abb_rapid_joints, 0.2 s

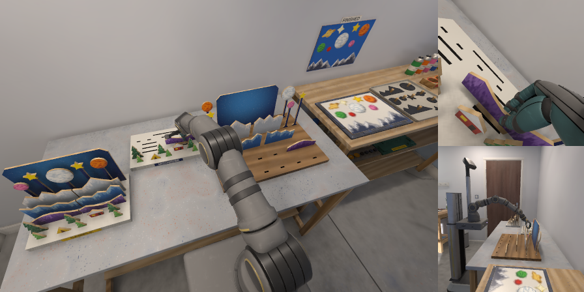R joints -8 62 1 62 -22 20 30, 684 92 72, 1 0 -100, 100 -4 1, 2, tips 13 33 105, 18 47 106, 4 47 105. Torso joints 591. Base. Head -18 49. Camera 14 135 760, 62 -20 -75, -31 -95 0
MoveAbsJ [-8.4,62.0,1.2,62.1,-22.3,20.3,29.7], vmax, fine, tool0;
g_MoveTo 1.7;
Set_thumb [13.1,32.7,104.7];
Set_index [17.8,47.2,105.9];
Set_middle [3.8,46.8,105.5];
Set_torso [590.6];
Set_base [0.0,0.0,0.0];
Set_head [-18.0,49.0];

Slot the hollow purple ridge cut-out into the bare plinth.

MoveAbsJ [-7.4,61.3,1.8,65.5,-23.1,14.6,28.4], vmax, fine, tool0;
g_MoveTo 0.0;
Set_thumb [13.6,42.3,101.5];
Set_index [17.3,41.7,104.1];
Set_middle [4.0,43.4,104.0];
